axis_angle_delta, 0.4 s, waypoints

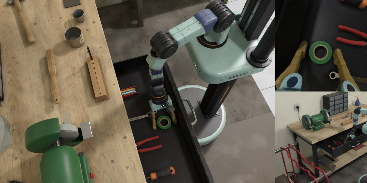R 299 189 20, 0 56 -83, 100 0 0, 78. Camera 461 531 1117, -8 -43 -90, -96 27 -5

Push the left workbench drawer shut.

position: 0.0 0.5 3.6; gripper: 7.3
